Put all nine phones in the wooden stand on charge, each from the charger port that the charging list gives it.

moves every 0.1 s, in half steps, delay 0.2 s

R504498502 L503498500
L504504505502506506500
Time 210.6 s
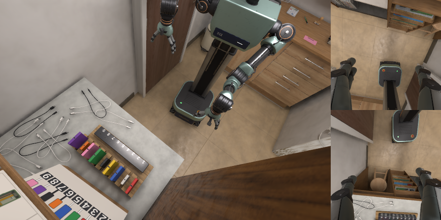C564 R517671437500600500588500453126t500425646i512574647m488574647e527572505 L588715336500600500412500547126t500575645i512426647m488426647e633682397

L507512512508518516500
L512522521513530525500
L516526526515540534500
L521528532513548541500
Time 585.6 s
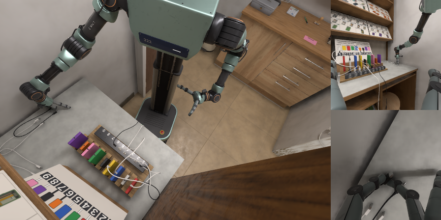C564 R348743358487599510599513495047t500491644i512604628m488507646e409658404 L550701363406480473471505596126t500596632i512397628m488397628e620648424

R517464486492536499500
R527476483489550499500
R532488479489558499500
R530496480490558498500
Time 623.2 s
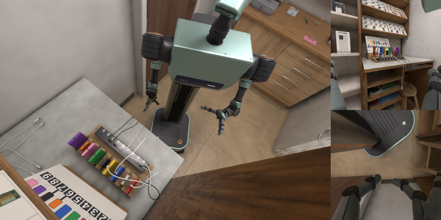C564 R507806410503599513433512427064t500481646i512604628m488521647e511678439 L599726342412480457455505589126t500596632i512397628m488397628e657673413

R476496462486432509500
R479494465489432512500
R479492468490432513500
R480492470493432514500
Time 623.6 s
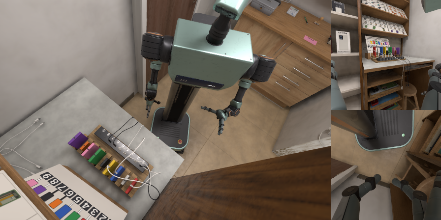C564 R502805399495600500484499401064t500481646i512604628m488521647e510678439 L599726342412480457455505589126t500596632i512397628m488397628e657673413

R480492470494432515500
R483492470494434515500
R483492470494434518500
R484490469495434519500
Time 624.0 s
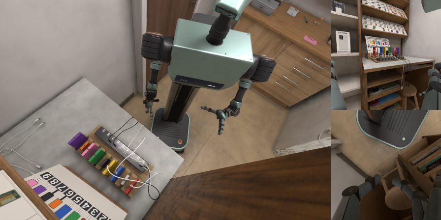C564 R497804393488599491529494404064t500481646i512604628m488521647e510678439 L599726342412480457455505589126t500596632i512397628m488397628e657673413

R486490467497436518500
R486490467498436520500
R484490462498434523500
R481490456498434523500
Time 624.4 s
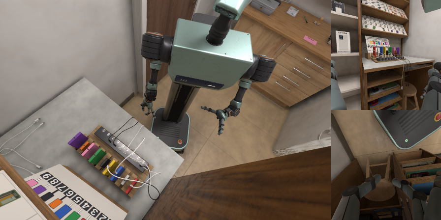C564 R494802386483596480572498431064t500481646i512604628m488521647e510678439 L599726342412480457455505589126t500596632i512397628m488397628e657673413

R474490444498436523500
R467492432498440523500
R458498421500456518500
R452502420500474510500
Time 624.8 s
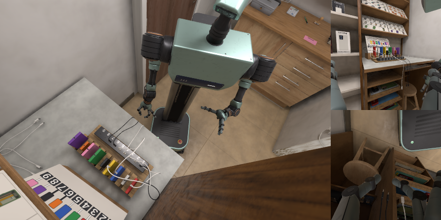C564 R489799376480592468597514479064t500481646i512604628m488521647e508679438 L599726342412480457455505589126t500596632i512397628m488397628e657673413

R459504435501488504500
R472504453
R485502476
hold
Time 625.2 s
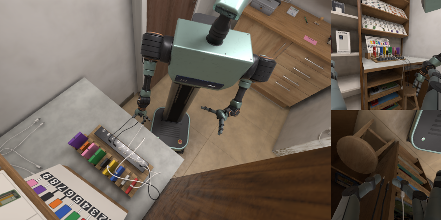C564 R480799359480591463597522502064t500481646i512604628m488521647e500686431 L599726342412480457455505589126t500596632i512397628m488397628e657673413

R500500500
hold
hold
hold
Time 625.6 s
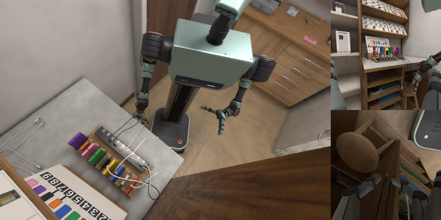C564 R478800356480591463597523502064t500481646i512604628m488521647e499687430 L599726342412480457455505589126t500596632i512397628m488397628e657673413

hold
R501500502
hold
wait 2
Rt500510500
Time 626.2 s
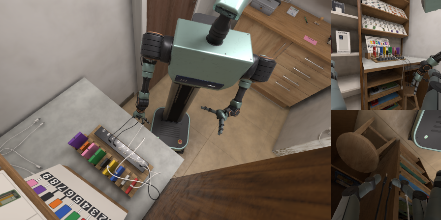C564 R478800357480591463597523502064t500481646i512604628m488521647e499687430 L599726342412480457455505589126t500596632i512397628m488397628e657673413

hold
hold
hold
hold
hold
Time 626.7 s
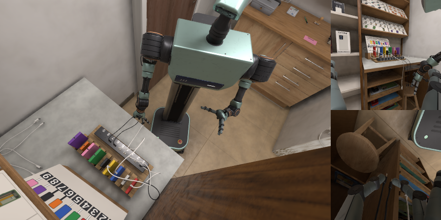C564 R478800357480591463597523502055t500490646i512604628m488521647e499687430 L599726342412480457455505589126t500596632i512397628m488397628e657673413

hold
hold
hold
Rm500497500
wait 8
R496504493500490500500
R494510487500482497500
R492512484500480497500
R490512485502480499500
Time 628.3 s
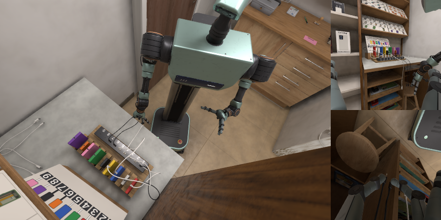C564 R478800356481591462597523505053t500491646i512604628m488518647e498687429 L599726342412480457455505589126t500596632i512397628m488397628e657673413

R492510484502488499500
R493508480
R495508481
R496506483
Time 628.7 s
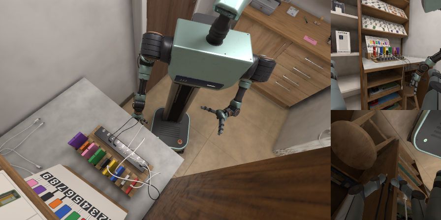C564 R476803353487591461596521517053t500491646i512604628m488518647e494689426 L599726342412480457455505589126t500596632i512397628m488397628e657673413

R497504490
hold
hold
hold
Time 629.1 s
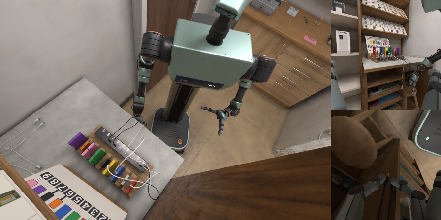C564 R476804349487591461596521517053t500491646i512604628m488518647e494691423 L599726342412480457455505589126t500596632i512397628m488397628e657673413

hold
Rm500495500
Rm500488499
hold
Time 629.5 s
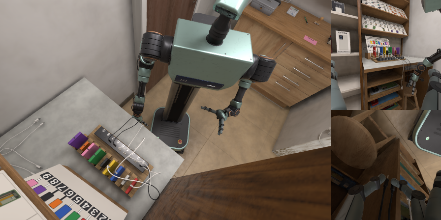C564 R475804349487591461596521517053t500491646i512604628m488518647e494691423 L599726342412480457455505589126t500596632i512397628m488397628e657673413

hold
hold
hold
hold
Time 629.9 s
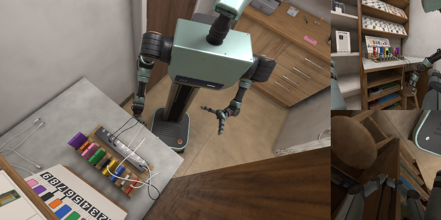C564 R475804349487591461596521517048t500491646i512604628m488507646e494691423 L599726342412480457455505589126t500596632i512397628m488397628e657673413

hold
hold
hold
Rm500496498
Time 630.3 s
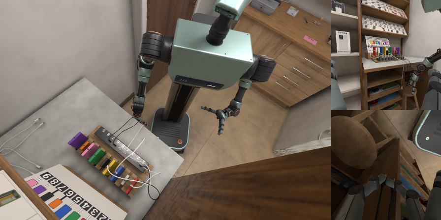C564 R475804349487591461596521517047t500491646i512604628m488506646e494691423 L599726342412480457455505589126t500596632i512397628m488397628e657673413

Rm500487493
Rm500487493
Rm500490493
Rm500493494
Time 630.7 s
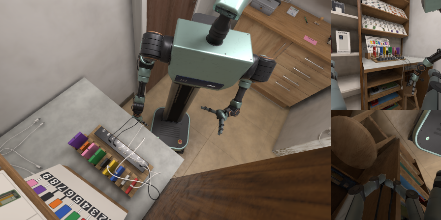C564 R475804349487591461596521517045t500491646i512604628m488502643e494691423 L599726342412480457455505589126t500596632i512397628m488397628e657673413

Rm500494494
Rt500502499m500494494
Rt500504498m500493493
Rm500493493
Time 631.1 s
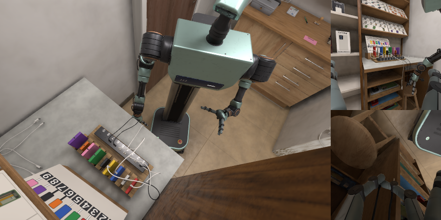C564 R475804349487591461596521517043t500489646i512604628m488496639e494691423 L599726342412480457455505589126t500596632i512397628m488397628e657673413

Rt500505498m500493493
Rt500504498m500492493
Rt500504497m500492492
Rt500504497
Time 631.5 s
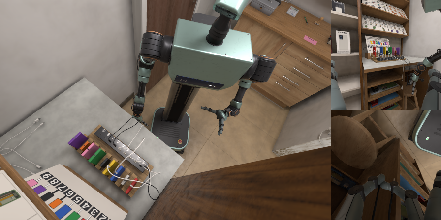C564 R475804349487591461596521517042t500490645i512604628m488495637e494691423 L599726342412480457455505589126t500596632i512397628m488397628e657673413

Rt500505497m500492492
Rm500492492
Rm500492492
Rt500505498m500492492
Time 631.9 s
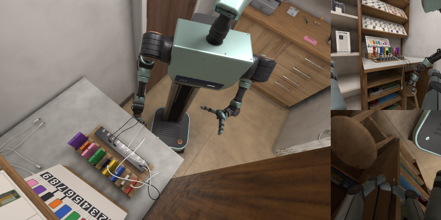C564 R475804349487591461596521517041t500491644i512604628m488494634e494691423 L599726342412480457455505589126t500596632i512397628m488397628e657673413

Rt500505498m500492492
Rt500505497
Rt500505497m500493493
Rt500505497
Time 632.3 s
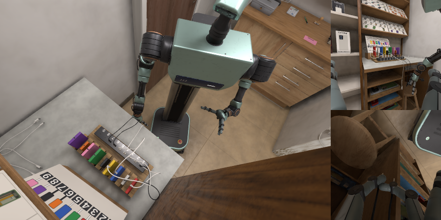C564 R475804349487591461596521517039t500492643i512604628m488493632e494691423 L599726342412480457455505589126t500596632i512397628m488397628e657673413

Rt500505497
Rt500505497
Rt500505497
Rt500505497
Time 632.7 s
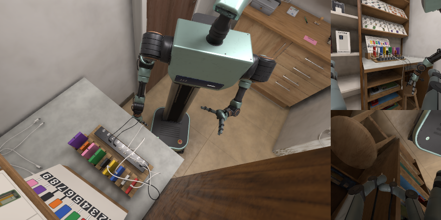C564 R475804349487591461596521517038t500493641i512604628m488492631e494691423 L599726342412480457455505589126t500596632i512397628m488397628e657673413

Rt500505497
Rt500506497
Rt500506497
Rt500506497
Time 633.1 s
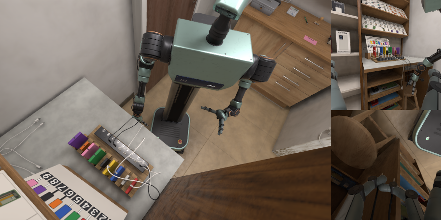C564 R475804349487591461596521517037t500493640i512604628m488492630e494691423 L599726342412480457455505589126t500596632i512397628m488397628e657673413

Rt500506497
Rt500506496
hold
hold
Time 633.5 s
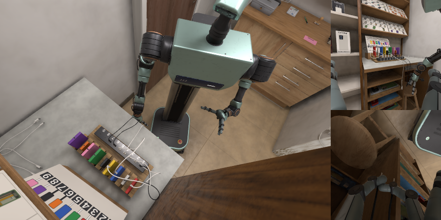C564 R475804349487591461596521517037t500493640i512604628m488492630e494691423 L599726342412480457455505589126t500596632i512397628m488397628e657673413

hold
hold
hold
hold
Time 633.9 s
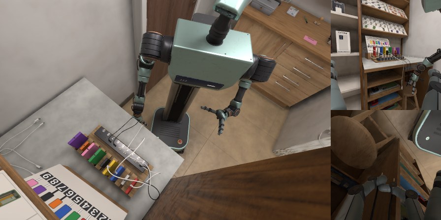C564 R475804349487591461596521517037t500494639i512604628m488492630e494691423 L599726342412480457455505589126t500596632i512397628m488397628e657673413

hold
hold
hold
hold
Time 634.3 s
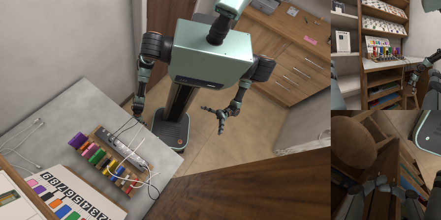C564 R475804349487591461596521517037t500494639i512604628m488492629e494691423 L599726342412480457455505589126t500596632i512397628m488397628e657673413

hold
hold
hold
hold
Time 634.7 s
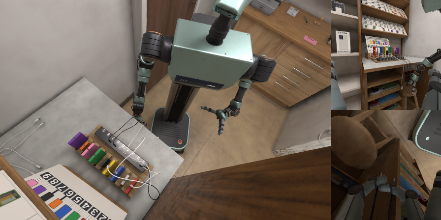C564 R475804349487591461596521517037t500494639i512604628m488492629e494691423 L599726342412480457455505589126t500596632i512397628m488397628e657673413

hold
hold
hold
hold
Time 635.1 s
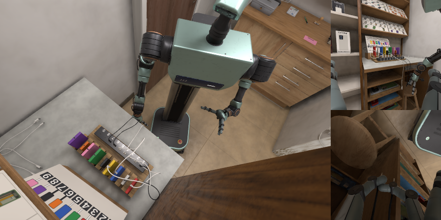C564 R475804349487591461596521517037t500494639i512604628m488492629e494691423 L599726342412480457455505589126t500596632i512397628m488397628e657673413

hold
hold
hold
hold
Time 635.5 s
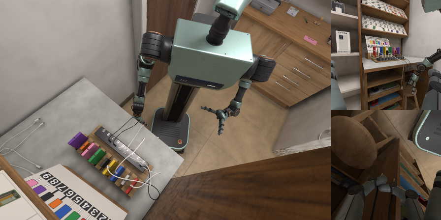C564 R475804349487591461596521517037t500494639i512604628m488492629e494691423 L599726342412480457455505589126t500596632i512397628m488397628e657673413

hold
hold
hold
hold
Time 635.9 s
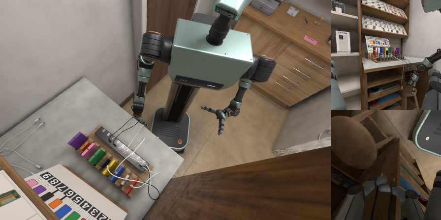C564 R475804349487591461596521517037t500494639i512604628m488492629e494691423 L599726342412480457455505589126t500596632i512397628m488397628e657673413

hold
hold
hold
hold
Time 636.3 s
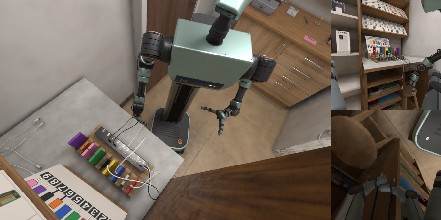C564 R475804349487591461596521517037t500494639i512604628m488492629e494691423 L599726342412480457455505589126t500596632i512397628m488397628e657673413

hold
R499484506
R500468513
R500462516
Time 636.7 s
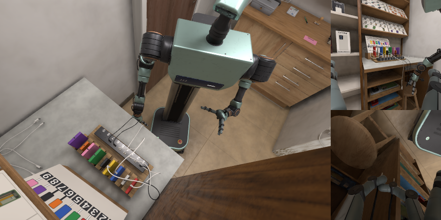C564 R475804349487591461596521517037t500494639i512604628m488492629e494691423 L599726342412480457455505589126t500596632i512397628m488397628e657673413

R502466512
R501480507
hold
hold
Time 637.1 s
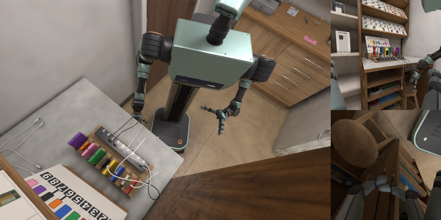C564 R476797352487591461596521517037t500494639i512604628m488492629e493687429 L599726342412480457455505589126t500596632i512397628m488397628e657673413

hold
hold
Rt500504497m500499503
Rm500514510
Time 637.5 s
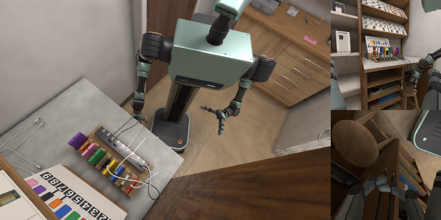C564 R476796352487591461596521517037t500494639i512604628m488492629e492686430 L599726342412480457455505589126t500596632i512397628m488397628e657673413

Rm500516510
Rm500516510
Rm500516509
Rm500516509
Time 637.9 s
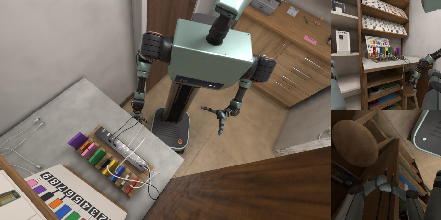C564 R476796352487591461596521517038t500494639i512604628m488494631e492686430 L599726342412480457455505589126t500596632i512397628m488397628e657673413

Rt500503498m500516509
Rt500502498m500516509
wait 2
Rt500489500m500509507
Rm500517509
Rt500489500m500516509
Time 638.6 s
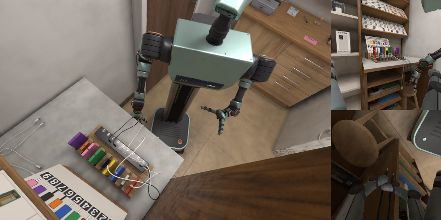C564 R476796352487591461596521517037t500496639i512604628m488497632e492686430 L599726342412480457455505589126t500596632i512397628m488397628e657673413

Rt500493499m500517508
Rt500497498m500518506
Rt500499499m500517505
Rt500498502m500514505
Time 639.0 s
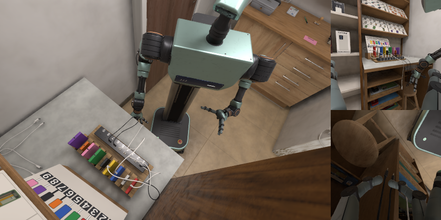C564 R476796352487591461596521517057t500484639i512604628m488514641e492686430 L599726342412480457455505589126t500596632i512397628m488397628e657673413

Rt500496504
Rt500494505m500504501
Rt500494505
Rt500495504
Rt500497502
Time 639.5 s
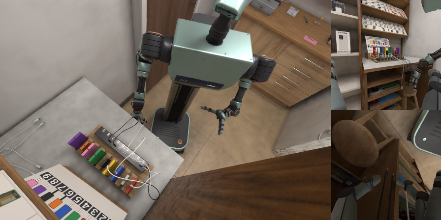C564 R476796352487591461596521517070t500479642i512604628m488530647e492686430 L599726342412480457455505589126t500596632i512397628m488397628e657673413

Rt500508501m500490500
Rt500514500m500489500
Rt500514500
hold
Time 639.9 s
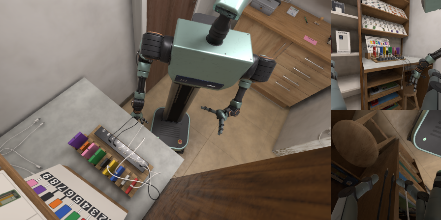C564 R476796352487591461596521517073t500476646i512604628m488529647e492686430 L599726342412480457455505589126t500596632i512397628m488397628e657673413

Rm500498500
hold
hold
hold
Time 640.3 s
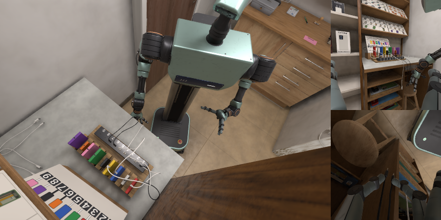C564 R476796352487591461596521517055t500489646i512604628m488520647e492686430 L599726342412480457455505589126t500596632i512397628m488397628e657673413

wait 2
R500512500498500501500
R498526501498504501500
R497530500498504501500
R496524495500504503500
R497516490
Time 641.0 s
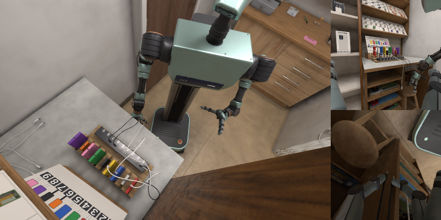C564 R476799353486591460596522516054t500490646i512604628m488520647e493688428 L599726342412480457455505589126t500596632i512397628m488397628e657673413

R496510485
R493508482
R493506485
R495504491
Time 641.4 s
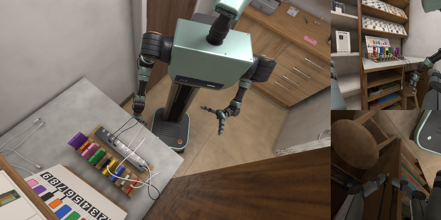C564 R475803351484590460596523514054t500490646i512604628m488520647e494690425 L599726342412480457455505589126t500596632i512397628m488397628e657673413

hold
hold
hold
hold
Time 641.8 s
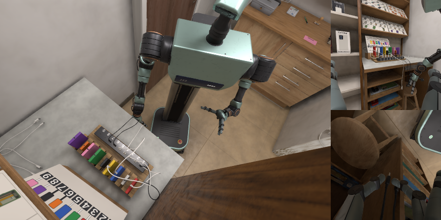C564 R474804349484590460596523514054t500490646i512604628m488520647e494692423 L599726342412480457455505589126t500596632i512397628m488397628e657673413

hold
R500500497
R502500496
hold
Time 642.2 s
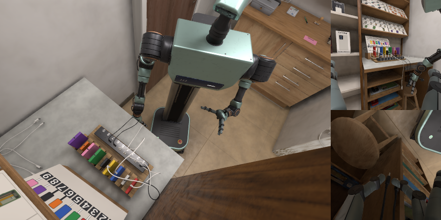C564 R474804349484590460596523514054t500490646i512604628m488520647e494692423 L599726342412480457455505589126t500596632i512397628m488397628e657673413

R502498499
hold
hold
R500500500
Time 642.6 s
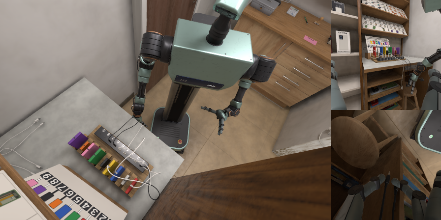C564 R474804348484590460596523514054t500490646i512604628m488520647e494692422 L599726342412480457455505589126t500596632i512397628m488397628e657673413

hold
Rm500490501
Rm500488500
Rm500488499
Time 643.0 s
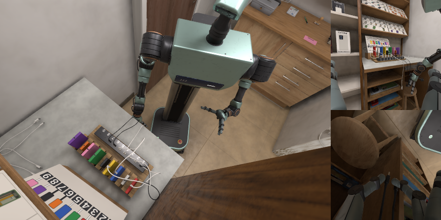C564 R474804348484590460596523514054t500490646i512604628m488519647e494692423 L599726342412480457455505589126t500596632i512397628m488397628e657673413

Rm500493498
Rt500501499m500493497
Rt500503499m500491496
Rt500505498m500489494
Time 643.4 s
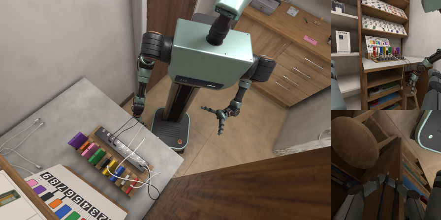C564 R474804348484590460596523514050t500489646i512604628m488509647e494692423 L599726342412480457455505589126t500596632i512397628m488397628e657673413

Rt500507497m500488494
Rt500510496m500488494
Rt500512494m500488494
hold
